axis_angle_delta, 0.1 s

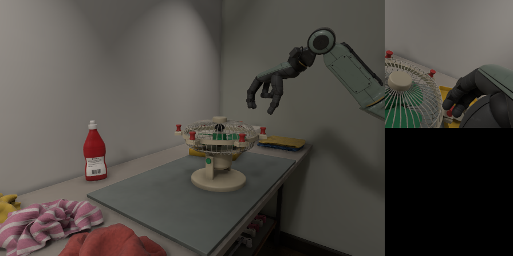R 490 -32 281, 22 2 -98, 79 -59 17, 58, tips 19 18 149, 31 95 150, 9 95 150, -13 48 80. Base. Camera 482 812 347, 29 -94 -17, -96 -29 0

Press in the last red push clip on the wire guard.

position: 0.6 -0.6 0.7; rotation: -0.34 0.28 0.90 10.1; gripper: 5.8; thumb: 0.0 -0.1 0.0; index: 0.0 0.1 0.0; middle: 0.0 0.1 0.0; ring: 0.0 0.0 -0.1
base: 0.0 0.0 0.0
